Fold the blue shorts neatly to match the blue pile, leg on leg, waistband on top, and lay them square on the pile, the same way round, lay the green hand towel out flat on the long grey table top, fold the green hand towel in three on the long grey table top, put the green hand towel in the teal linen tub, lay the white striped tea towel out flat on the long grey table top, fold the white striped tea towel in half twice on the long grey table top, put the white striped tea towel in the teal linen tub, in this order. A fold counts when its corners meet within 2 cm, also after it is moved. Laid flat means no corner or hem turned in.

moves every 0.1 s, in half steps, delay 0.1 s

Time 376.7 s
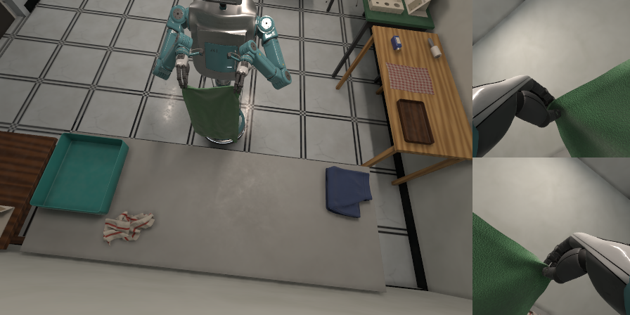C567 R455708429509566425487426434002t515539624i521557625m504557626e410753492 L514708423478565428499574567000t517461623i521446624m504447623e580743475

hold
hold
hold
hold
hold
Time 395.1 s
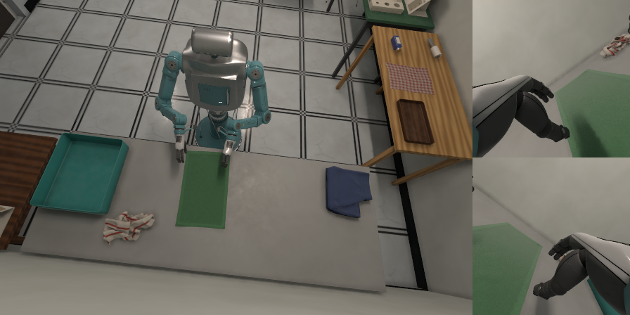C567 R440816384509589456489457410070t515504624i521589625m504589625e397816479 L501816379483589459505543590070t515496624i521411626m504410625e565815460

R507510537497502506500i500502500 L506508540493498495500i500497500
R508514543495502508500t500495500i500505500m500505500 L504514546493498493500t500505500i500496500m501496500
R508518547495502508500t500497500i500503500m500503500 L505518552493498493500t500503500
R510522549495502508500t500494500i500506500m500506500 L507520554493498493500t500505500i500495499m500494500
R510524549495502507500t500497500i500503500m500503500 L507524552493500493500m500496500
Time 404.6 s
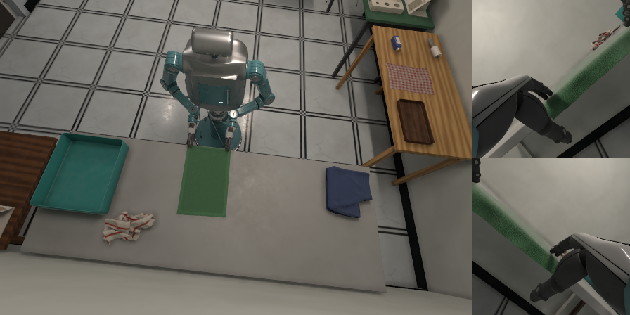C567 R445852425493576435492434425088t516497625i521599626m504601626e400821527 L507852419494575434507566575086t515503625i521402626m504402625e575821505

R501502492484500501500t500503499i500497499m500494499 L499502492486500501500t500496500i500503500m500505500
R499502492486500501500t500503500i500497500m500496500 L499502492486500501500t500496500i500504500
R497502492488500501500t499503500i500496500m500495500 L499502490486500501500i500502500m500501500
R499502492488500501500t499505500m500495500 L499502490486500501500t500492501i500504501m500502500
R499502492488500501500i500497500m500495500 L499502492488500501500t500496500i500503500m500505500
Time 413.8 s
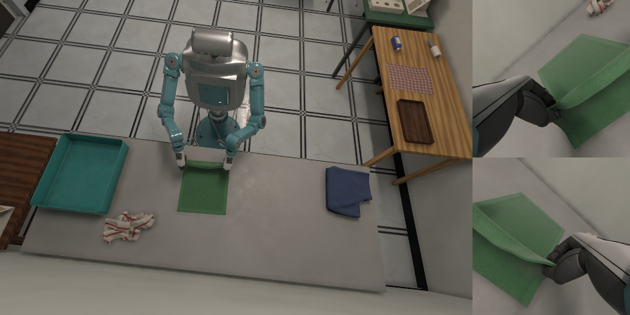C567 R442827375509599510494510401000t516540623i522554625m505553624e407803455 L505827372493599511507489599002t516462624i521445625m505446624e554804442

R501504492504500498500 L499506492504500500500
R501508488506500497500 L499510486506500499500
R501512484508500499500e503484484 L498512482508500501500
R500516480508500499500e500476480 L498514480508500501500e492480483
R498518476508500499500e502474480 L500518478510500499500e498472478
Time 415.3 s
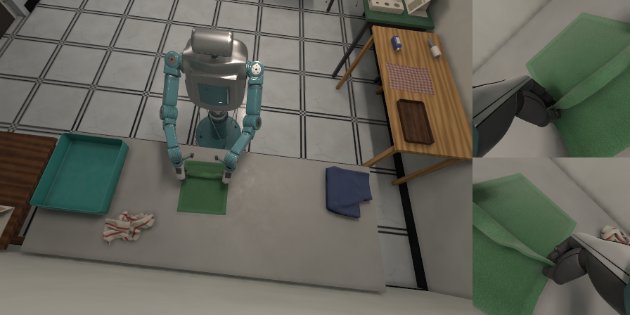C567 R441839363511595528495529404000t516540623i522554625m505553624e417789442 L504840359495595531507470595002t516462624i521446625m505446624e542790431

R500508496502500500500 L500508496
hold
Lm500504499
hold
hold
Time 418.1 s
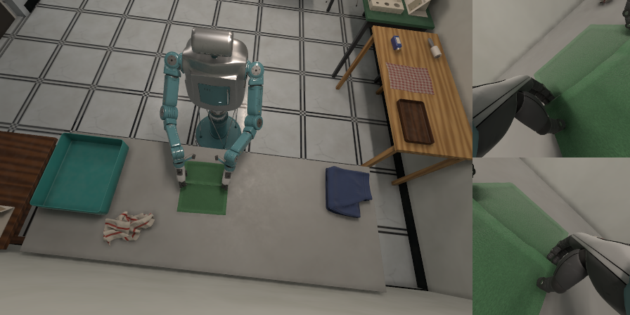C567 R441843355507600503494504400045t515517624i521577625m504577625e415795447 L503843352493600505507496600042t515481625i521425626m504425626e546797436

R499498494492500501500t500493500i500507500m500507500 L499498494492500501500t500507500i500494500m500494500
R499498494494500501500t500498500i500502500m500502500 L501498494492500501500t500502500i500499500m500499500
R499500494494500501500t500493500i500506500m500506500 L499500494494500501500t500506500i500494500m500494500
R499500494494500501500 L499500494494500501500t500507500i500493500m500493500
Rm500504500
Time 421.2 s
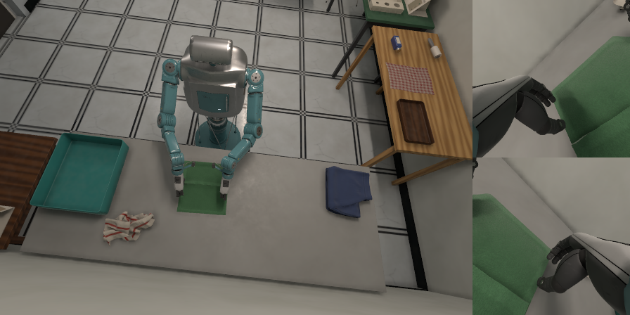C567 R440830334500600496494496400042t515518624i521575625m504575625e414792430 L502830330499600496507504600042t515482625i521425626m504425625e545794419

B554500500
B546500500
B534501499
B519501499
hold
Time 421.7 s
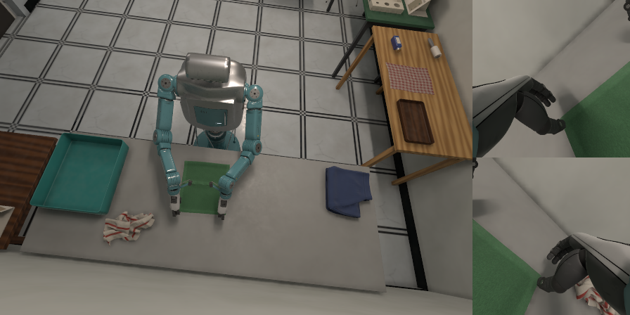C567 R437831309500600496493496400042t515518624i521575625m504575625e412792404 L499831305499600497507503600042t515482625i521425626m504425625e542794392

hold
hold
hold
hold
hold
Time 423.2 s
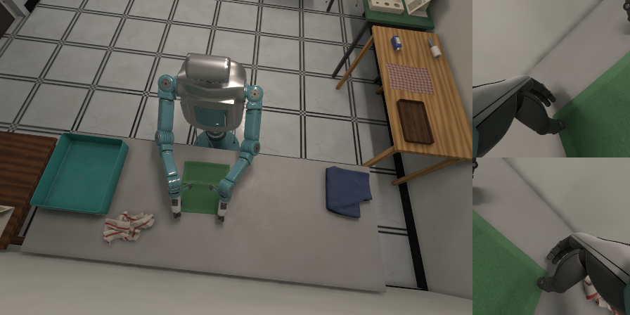C567 R437839309500600499493499400042t515518624i521575625m504575625e414793402 L499839305499600499507501600042t515482625i521425626m504425625e540795391

R500516500 L500518498502500500500
R500510500
L500502500
hold
hold
R500498500502500500500
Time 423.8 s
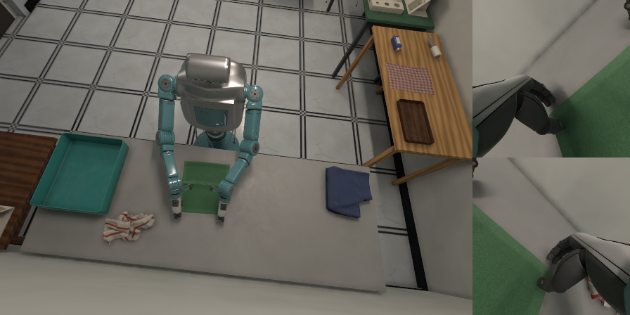C567 R437843309500600499493499400042t515518624i521575625m504575625e415793402 L499843304500600500507500600042t515482625i521425626m504425625e539795391

hold
L500500502
hold
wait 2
R500502500
R500506500 L500504500
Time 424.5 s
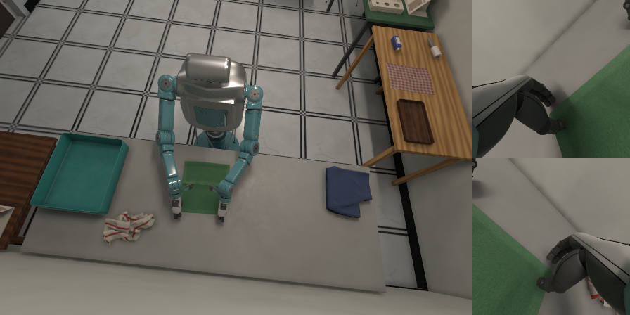C567 R437843309500600500493500400042t515518624i521575625m504575625e416793402 L499843305500600500507500600042t515482625i521425626m504425625e539795392

R500508500 L500506500
R500508500 L500508500
R500508500 L500508500
R500508500 L500508500
R500508500 L500506500
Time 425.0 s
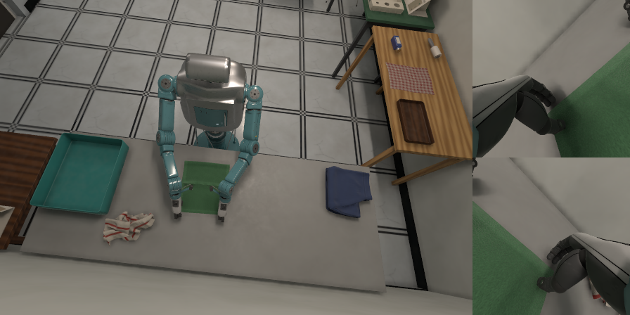C567 R437845309500600500493500400042t515518624i521575625m504575625e416793402 L499845305500600500507500600042t515482625i521425626m504425625e538795392

L500506500
R500502498 L500502498
R500502500 L500500500
Rt501500501
hold
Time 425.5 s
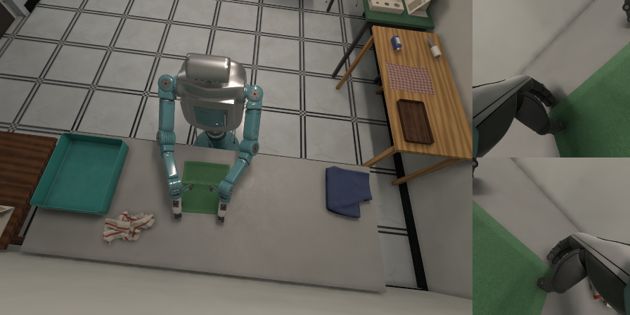C567 R437845308500600500493500400043t515518624i521575625m504575625e416793402 L499845305500600500507500600042t515482624i521425626m504425625e538795392

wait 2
Rt501500500
L500502500
L500504500
R500506500 L500506500
Rt501501500 Lt500499500i500501500
R500506502t501503500i500499500m500499500 Lt500497499i500502499
R500508502t501507499i500496500m500498500 L500506502t501493499i500505499m500501500
R498508504t500501500i500499500m500499500 L500506504t500499500i500501500m500499500
Rt501506499i500497500m500498500 Lt501496500i500502500m500501500
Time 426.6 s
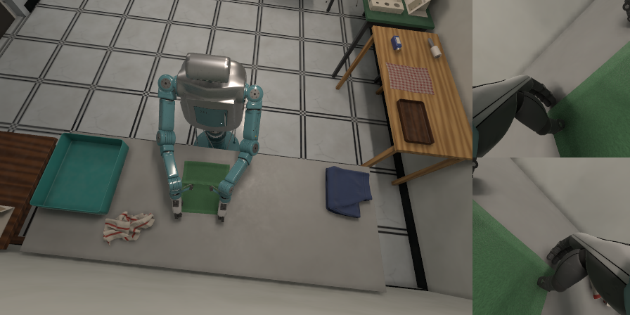C567 R438845309500600500493500400039t515520624i521574625m504575625e416793402 L499845305500600500507500600038t515479624i521428625m504425625e538795392

R498506502t500501500m500497500 L500506502t500500501m500502501
R498506504t500503500m500499500 Lt500499500i500501500m500501500
Rt501507499i500495499m500498499 L502506504t501494499i500504499m500502499
R498506502t500499500i500499500m500499500 L502506504t501488498i500508499m500504499
R500506502t500504500i500497500m500498500 Lt501486497i500509498m500505499
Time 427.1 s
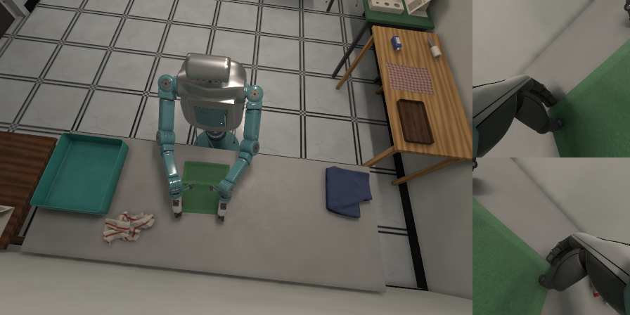C567 R438845310500600500493500400033t515524624i521571625m504572625e416794403 L499845306500600500507500600034t515477624i521429625m504426625e539796392

R500506502t501509498i500494499m500496499 L500506502t501488498i500507499
R498508504t501513497i500491498m500495499 Lt501491498i500506499m500504499
R498508504t501512497i500492498m500495499 L500504502m500504500
R500506504t501508498m500496499 L502504502t500496499i500504499m500504500
Ri500497500m500496500 L502504504t500496499i500504499m500503500
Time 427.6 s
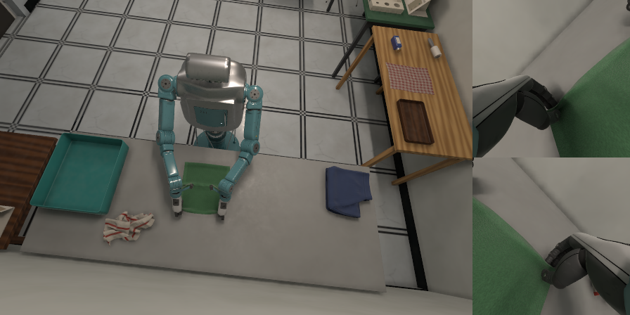C567 R438846311500600500493500400015t516534622i521562624m504567624e415795404 L499845307500600500507500600010t516462621i521440623m504432624e540797393

R498504502t500504500i500497500 Lt500496499i500504499m500503499
R498504502m500497500 L500506502t500496499i500505499
R498506504t500504499i500496499m500497499 L500506504m500502500
R498508504t500505499i499495499m500497500 Lt500496499m500502500
R498508504m500497500 L502506504i499506499m500502500
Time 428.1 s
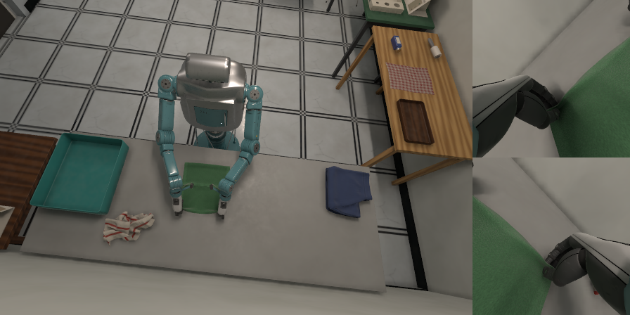C567 R438846311500600500493500400005t516540621i521559624m504562624e414796404 L499846307500600500507500600006t516459621i521441624m504437623e540798394

R498508504 L502508504t500495499m500502500
R499508506t500505499i500494498m500497499 L500508504m500502500
Ri500493498m500497499 L501508506t500494499i500507498m500503500
R498510504t501506498
R499510506m500496499 L503508506t501493498i500508498m500503499
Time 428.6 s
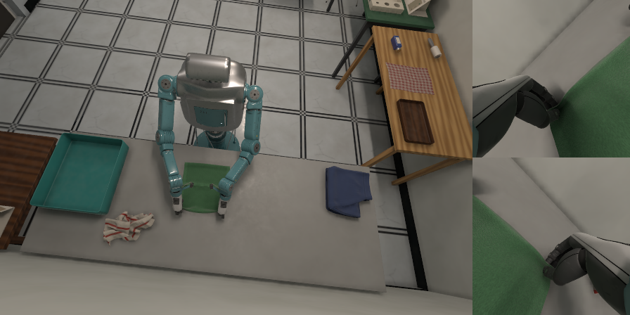C567 R438846312500600500493500400003t516541621i521559624m504560624e414797405 L499845308500600500507501600004t516459622i521442624m504438624e541798394

Lm500504499
hold
Ri500492498 Lt500492497i499509497
hold
Rm500496499
Rt500507498
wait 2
Ri499492497
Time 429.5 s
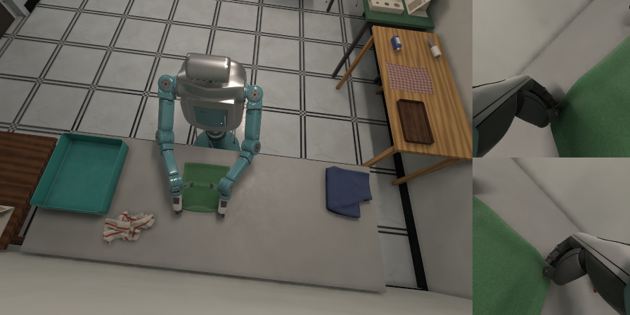C567 R438846313501600500493500400002t516541622i520558625m504559624e414797405 L500845309500600500507500600003t516459622i521442625m504440624e541799394

Rm500496498
Rt501508497
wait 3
R498502502500500502500 L500502502500498500500
R498492504498500500500 L500492504
R499480506 L501480506498500502500
R501468508496500498500 L501468506496500502500m500503499
R501462512494500499500 L503464510494500503500
R499462516494500499500 L501462516494500503500
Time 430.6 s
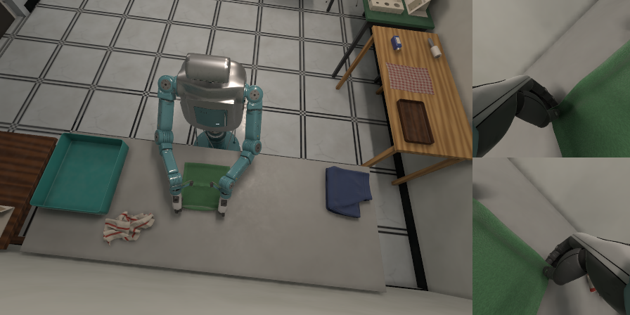C567 R438842314501600498493498400002t516541622i520558625m504559624e411798407 L500842310499600498506502600003t516459622i521442625m504440624e543800395

R500462520494500499500 L502462520492500505500i500509497
R500464524492500497500 L502464524492500505500
R503468528492498497500 L503468528492500505500
R501470532492500497500 L503468530492500503500
R503472536492500499500 L503472534492500503500
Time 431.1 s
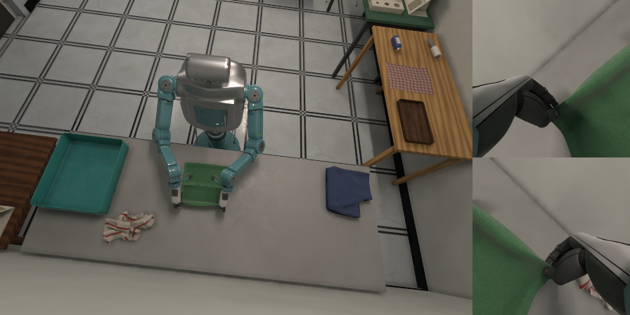C567 R438832319503600491494491401002t516541622i520558625m504559624e406803411 L500832315495599491506509599003t516459622i521443625m504440624e549803399

R503476538492500499500 L503476536492500503500
R501478538492500499500 L501478538492500503500
R501478538492500499500 L503480538492500503500
R504480540492500499500 L503482538492500503500
R504484542492500501500 L504484540494500501500
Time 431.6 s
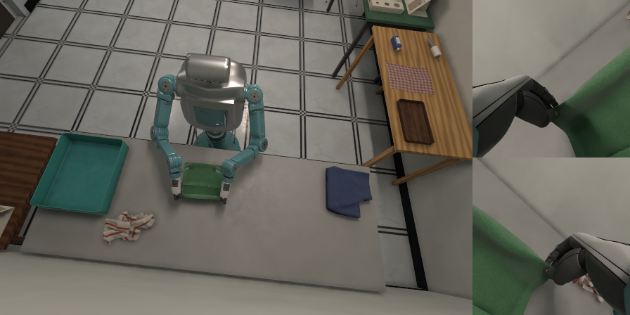C567 R439826328504599483493484402002t516541622i520558625m504559624e401808419 L501826323493598484506516599003t516459622i521443625m504440624e555808404

R504488542492500501500 L502486542494500501500e522510520
R502490542492500501500 L502488542492500501500
R502492544492500501500t501507498e481512530 L504494542492500501500
R504496546492500501500 L504498544492500503500
R504502546492500501500 L504502544492500501500
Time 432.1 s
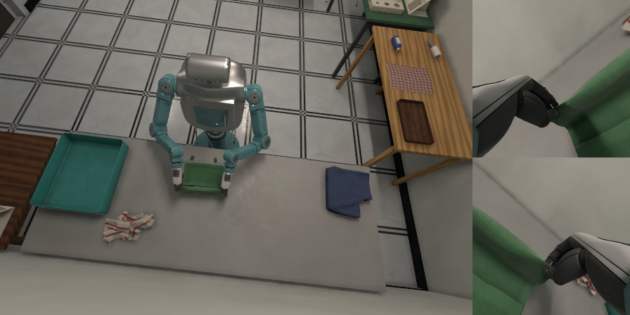C567 R440821340504597475493475403002t516542622i520558625m504559624e397812427 L502821335491597476505524597003t516459622i521442625m504440624e560811411

R504506544492500501500m501496499 L504504544492500501500
R502510542492500501500 L502510542492500501500
R502514542494500501500t501508497 L502514540492500501500
R501516538494500501500i500491497 L501514538494500501500
R503514534494500501500 L503514534494500501500
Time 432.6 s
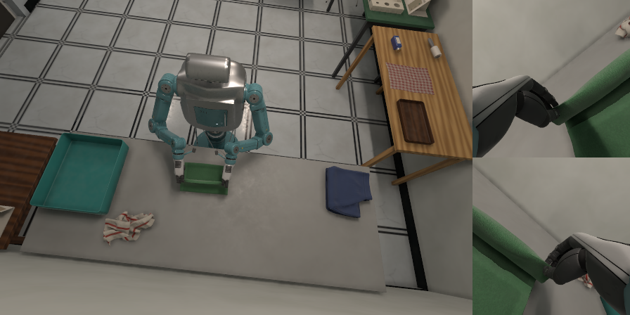C567 R440823350503595468493469405002t516542622i520558625m504558625e393816437 L502823345490595470505531595003t516459622i521442625m504440624e565816420

R503514528496500500500 L502514526
R502512520496500500500 L502512518496500500500
R501506510 L501506510
hold
hold
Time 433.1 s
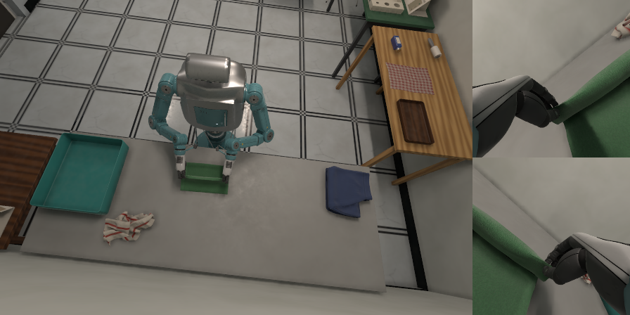C567 R441826357503593464494464407002t516541622i521558625m504558625e392818445 L503826352490593465505535593003t516459622i521442625m504440625e568818427

hold
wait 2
R500504504 L500504504
R501506510498500500500 L501506510498500500500
R501508516494500501500 L501508516494500501500
R502510518494502501500 L502510518494500501500e512502519
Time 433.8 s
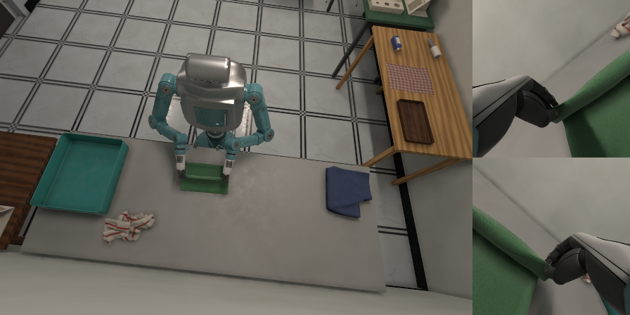C567 R441827358503593464493464407002t516541622i521558625m504558625e392819446 L503827353490593465504536593003t516459622i521442625m504440625e568818428

R502514520494502501500 L502516520494498501500e512502521
R502516522494500501500 L502518520494498501500
R502518522494500501500 L502518522494500501500
R502520522496500500500e490500527 L502518522
R502520520496500500500 L502520520496500500500
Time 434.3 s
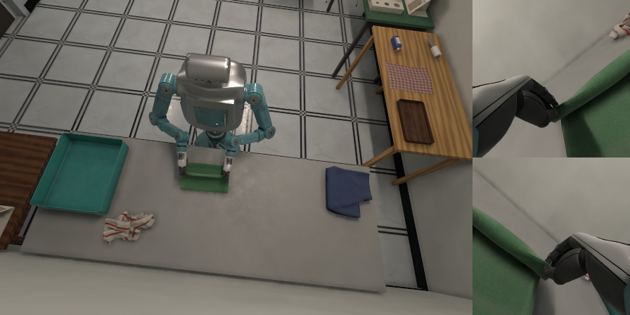C567 R442831364502591458493458409002t516542622i521558625m504558625e391820454 L504831359489591459504541591002t516459622i521442625m504440625e571819434

R502520520496500500500 L502522518496500498500
R502522518496500500500 L502522518496500498500
R501522516 L501522516496500498500
R501522514498502502500 L499522514
R501520514 L499520512
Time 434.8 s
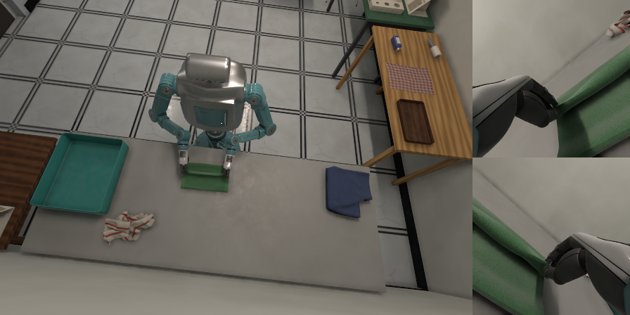C567 R442836368502589455493456411002t516542622i521558625m504558625e390820461 L504836363490589456504544590002t516459622i521442625m504440625e573820441

R501516510498500502500 L501516510
R501512506 L501512506498500498500
R500506502
R500502502
hold
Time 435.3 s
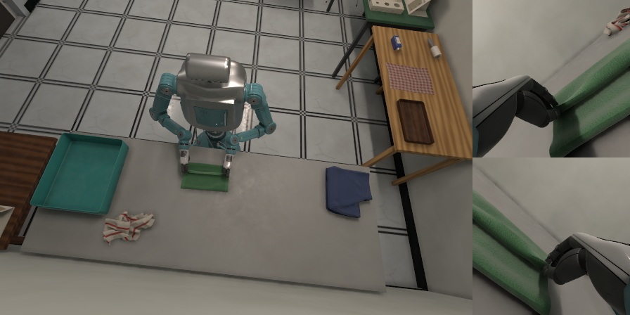C567 R442839370501589454493455411002t516542622i521558625m504558625e391821464 L504839365491589455504545589002t516459622i521442625m504440625e573820444

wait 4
R500500500504500500500 L500500502504500500500
R500502502508500499500 L500500502508500499500t500493498i499508497
R500502504508500499500t500504499i500494498m500497499 L500500502508500501500t500496499i499506498m500502499
R500500504508500499500t499496501i500500499m500501500 L500500504508500501500t500497499m500501499
R500500504508500499500t499491502i500504500m500504500 L502500504508500499500t500500501i500503499m500501500
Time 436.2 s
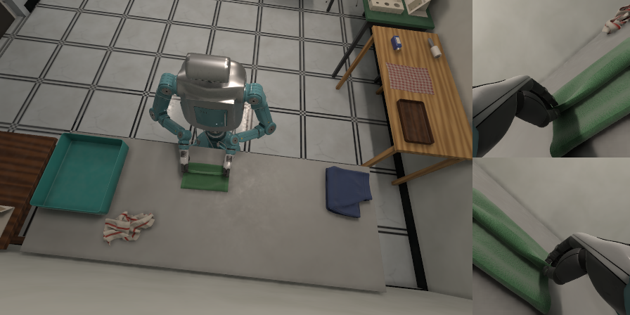C567 R442840371501591458493458409002t516541622i521558625m504558625e391821463 L504840365491591459504541591003t516459622i521442625m504440625e573820443

R500500502508500499500t499490502 L502500502508500499500t499506502i500499500m500499501
R500502502508500499500t499489501i500507501m500506500 L500502504508500499500t499511502i500493500m500495501
R500502504508500499500t500495501i500504501m500503501 L500502504508500499500t499508501i500496500m500498500
R498500504508500499500t500495500i500505500m500505500 L500500504508500499500t500510501i500492501m500494500
R498500504508498499500t500498500m500503500 L500500504508500499500t500503500i500498500m500499500
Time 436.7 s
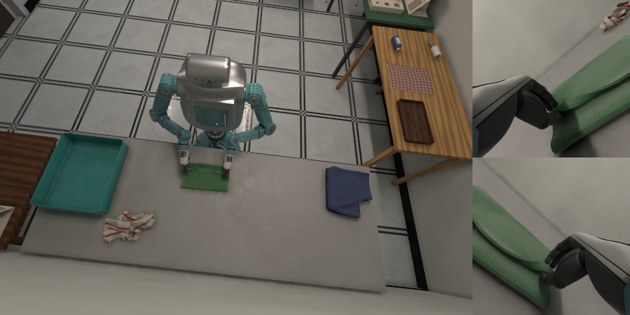C567 R442840372502594465493465407021t515529624i521564625m504564625e391821461 L504840367491594466505535594016t515468624i521438625m504437625e572820442

R500500504508498499500t500495500i500505500m500505500 L500500504508500499500t500507500i500493500m500494500
R500500504508500499500t500498500i500502500m500502500 L500500504508500499500t500501500i500499500m500499500
R500500504508500499500t500494500i500505500m500505500 L500500504508500499500t500506500i500494500m500494500
R501500506506500499500t500497500i500502500m500502500 L500500504508500499500t500502500i500498500m500498500
R501500506506500499500t500493500i500506500m500506500 L501500506506500499500t500507500i500493500m500493500
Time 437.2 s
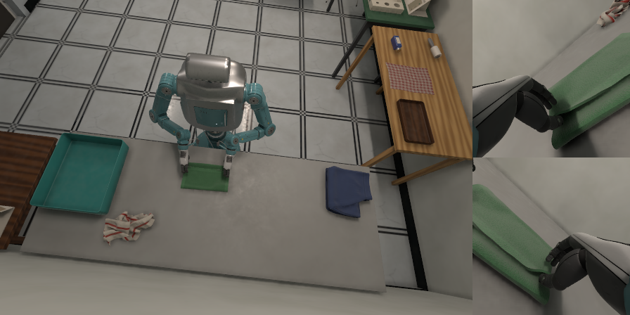C567 R442840373502596471493471404029t515525624i521569625m504569625e391821459 L505840368492596472505528596027t515474624i521432625m504432625e571820440

R501500506508500499500t500498500i500502500m500502500 L501500506506500499500t500502500i500499500m500498500
R500500504508500499500t500494500i500506500m500506500 L501500506508500499500t501507500i500494500m500494500
R500500504506500499500t500498500i500502500m500502500 L500498504508500499500t501502500i500499500m500499500
R500498504506500499500t500493500i500507500m500507500 L500498504506500499500t500507500i500493500m500494500
R501498506506500499500t500498500i500502500m500502500 L500500504506500499500t500502500i500498500m500498500
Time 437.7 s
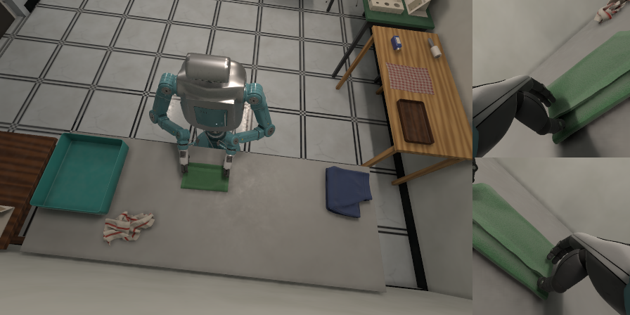C567 R442840375503597477493477403043t515518624i521576625m504576625e391821458 L505840369492597478505522597041t515481624i521425626m504425625e571820439

R501500506506500499500t500493500i500506500m500506500 L501500506506500499500t500507500i500493500m500493500
R501500506506500499500t501498500i500502500m500502500 L501500506506500499500t500502500i500499500m500498500
R501500506506500499500t501493500i500507500m500507500 L501500506506500499500t500507500i500494500m500494500
R501500506506500499500t500498500i500502500m500502500 L499500506506502499500t500502500i500499500m500499500e501498490
R501500506506500499500t500493500i500506500m500506500e497498490 L501500506506500499500t500507500i500493500m500494500e501498490
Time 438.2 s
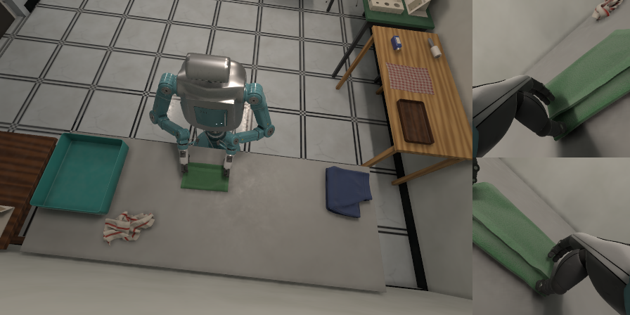C567 R443840377504598483493483402056t515512624i521583625m504583625e391821457 L505840371493599484505516599053t515487624i521419626m504419626e570820438

R501500506506500499500t500498500i500501500m500501500 L501500506506500499500t500502500i500498500m500498500
R499500506506500499500t500493500i500507500m500507500 L501498506506500499500t500507500i500493500m500493500
R499500506506500499500 L501500506506500499500t500507500i500494500m500493500
L500500504
Rt500498500
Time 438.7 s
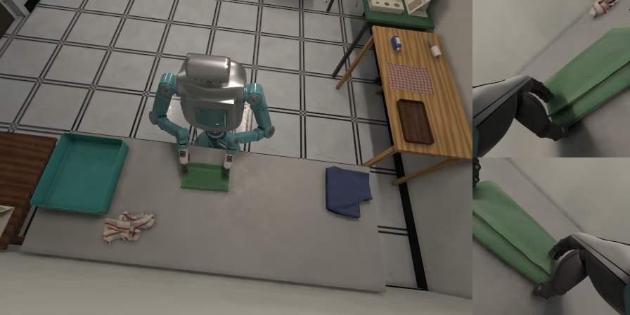C567 R442840379504599488493489401072t515504624i521590625m504590625e391820455 L505840373493599490505511599070t515495625i521411626m504411626e570820436

L500500500
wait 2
R502502502502500502500 L498504500502500498500
R504506504 L498506502502500496500
R504508504502500504500 L496508502502500496500
R502508504502500504500 L496508504502500496500
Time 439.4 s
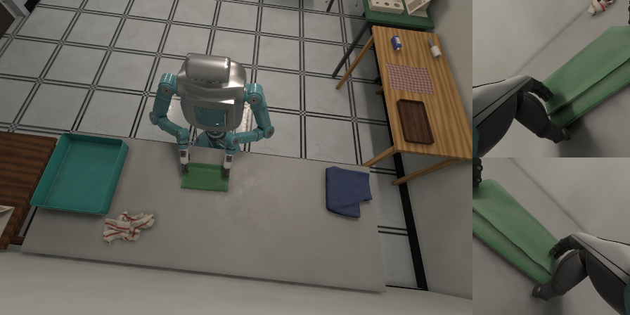C567 R443841379503599490493490401075t515502624i521592625m504592625e392821455 L505841373495599491506509599075t515498624i521409626m504408626e569820436

R502508504504500504500 L496510504502502496500
R504508504504500504500 L498510502502502496500
R504508504 L498508502504500496500
R504506502502500502500 L496508502
R502504502502500502500 L496506502502500498500
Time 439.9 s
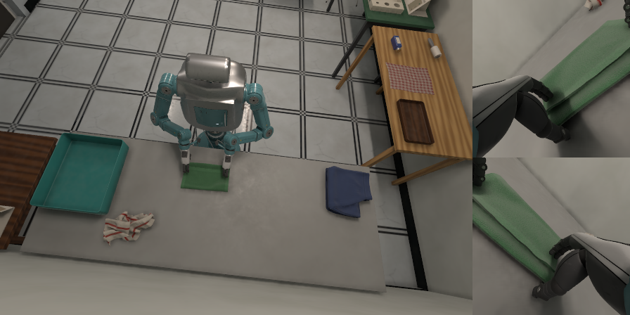C567 R444843380500600492493492400075t515502624i521592625m504592625e393821454 L504843374498600492507508599075t515498624i521409626m504408625e568821436

hold
R500502500
hold
Lm501501500
R500502502 L500502502
R500502504 L500502504
R501502506m500499500 L501500506
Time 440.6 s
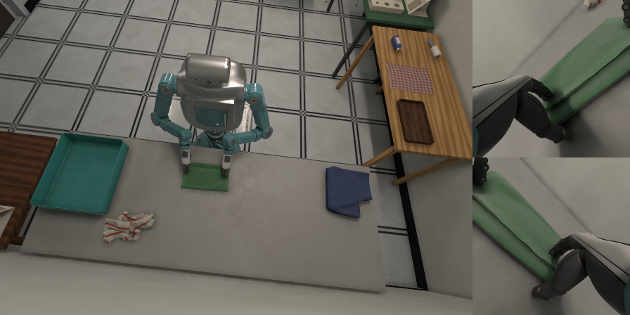C567 R444843381499600493493493400076t515502624i521592625m504592625e394821454 L504844375500600493507507600076t515499624i521408626m504408625e567821436

R501502508 L501500508
R501502510 L501502510
R501502510 L501502510i501500500
R501502510i500499500 L501502510i501500499
R501502510 L501500510m499502499
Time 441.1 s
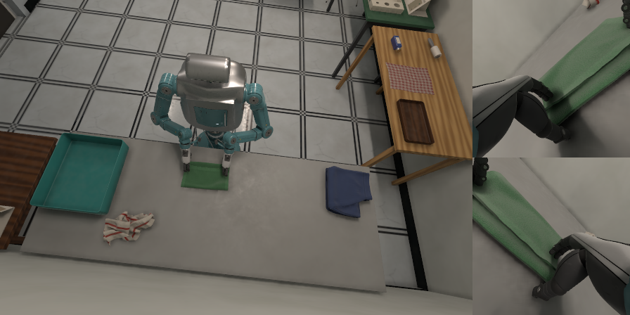C567 R444844382499600493493493400076t515502624i521592625m504592625e393822456 L504844376500600493507507600076t515499624i521408626m505408625e567821437

R499502510 L501500510
R499502510 L501502510
R501500508 L501502510m500501500
R501500508 L501500510i499500501m500500501
R501502506 L501500508
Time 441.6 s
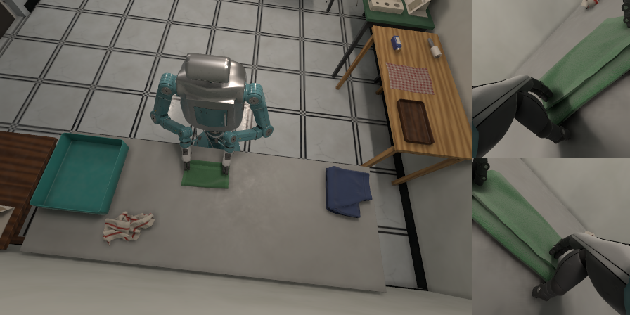C567 R444844385499600493493493400075t515502624i521592625m504592625e393822458 L504844379500600493507507600075t515499624i522408625m504409624e568821439

R500502504i499499500m500498500
L500502502i500501500
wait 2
Li500501500
Rt500501500i500499500
R498498498508500499500 L500498498508500499500t500496500i500503500m500502500
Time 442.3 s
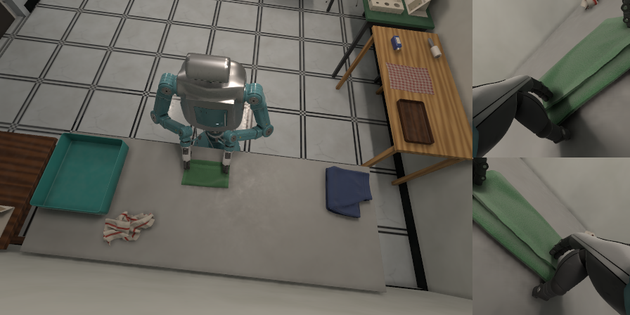C567 R444844386499600493494493400075t515502624i520592625m504592625e393822458 L504844380500600493507507600076t515499624i521408625m504408625e568821439

R498496496514500499500t500502500i501498500m500498500 L500496496514500499500t500498500i500502500
R499496494518500498500t500504500i500496500 L499496492518500498500t500497500i500503500
R499496494518500498500t500502500i500497500m500498500 L501496492518500498500t500492500i500506500m500504500
R499496494518500498500t500503500i500497500 L499496492516500499500t500499500i500501500m500501500
R499496494516500499500t500508500i500494500m500496500 L499498492516500499500t500495500i500505500m500503500
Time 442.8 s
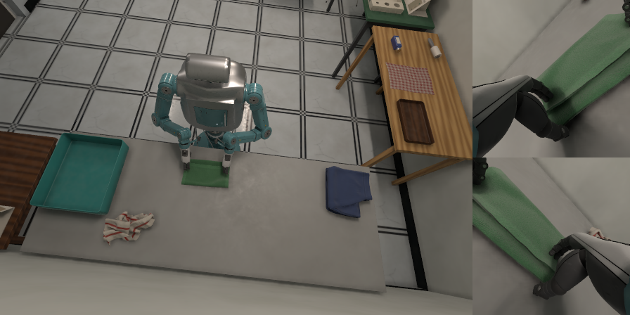C567 R444843385501600506494506400070t515505624i521589625m504590625e395822453 L505842379501600506507494600066t515493625i521412625m504411625e565822435

R499498492512500499500t500503500i500497500m500496500 L499500492514500499500t500499500i500503500
R499500492510500499500t500504500i500496500m500498500 L499500492510500499500t500498500m500501500
R499502494t500501500i500497500m500498500 L499502494506500499500t500492500i500506500m500503500
R499502494504500500500m500499500 L499502494t500496500m500504500
R499502492t500507500i500495500m500498500 L499502494502500500500t500497500m500505501
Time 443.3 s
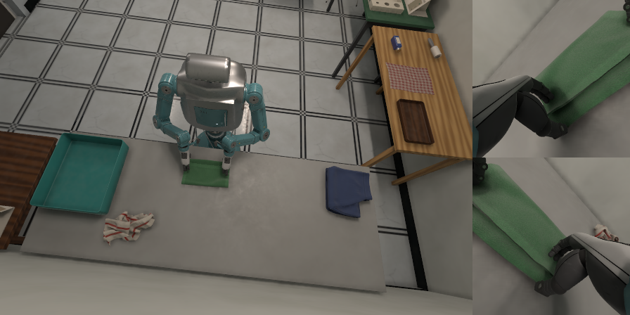C567 R444842384501599514494514401059t515510624i521584625m504585625e397822448 L504842378502599514506486599057t515488625i521417625m504415625e562821431

R499502492t500504500i500495500m500496501 L499502494t500497500i500505501m500505501
R497504494502500500500t500504500i500495500m500496501 L499502494502500500500i500504500m500505500
R497504494t500504500i500495500m500496501 L499504494m500501500
R499502494m500495500 L499504494t501492499i500506499m500503499
R499504494498500500500t500504500i500495500m500495500 L499504494t500497500i500505500m500504500
